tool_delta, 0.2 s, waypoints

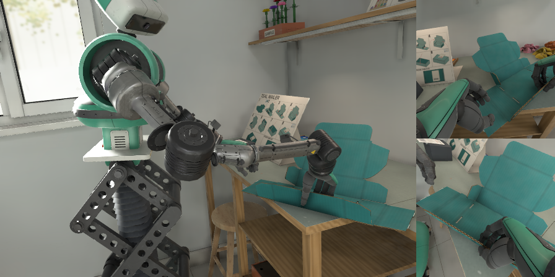R 245 396 801, -32 94 9, 59 12 80, 0, tips 19 38 121, 26 52 123, 5 53 124, -12 53 120, -27 54 109. L 108 347 969, 37 85 -37, -85 14 -51, 27, tips 15 -26 124, 22 -67 125, 4 -67 125, -12 -68 122, -27 -70 109. Base. Camera 422, -2 23 97, 100 9 0

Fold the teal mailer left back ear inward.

R498503508502500500500t502529485i494486493m500492497r500498500l500500500 L500499501500500500499t500500501i500500500m500500500r500501500l500500500 B500500500
